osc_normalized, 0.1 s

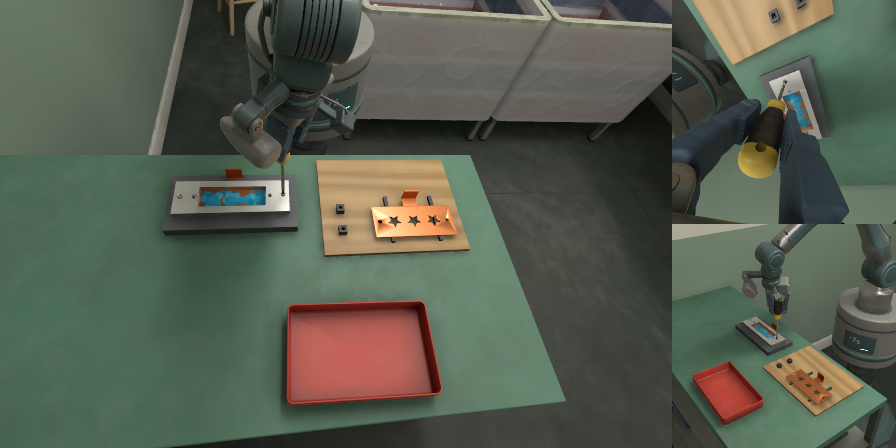R 453 -283 183, -26 -7 -96, 47 -88 -6, 30. Base. Camera 818 -426 604, -41 33 -85, 47 88 11

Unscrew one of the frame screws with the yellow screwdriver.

[0.003, 0.005, 0.000, 0.003, 0.000, 0.117, 1.00, 0.000, 0.000, 0.000]
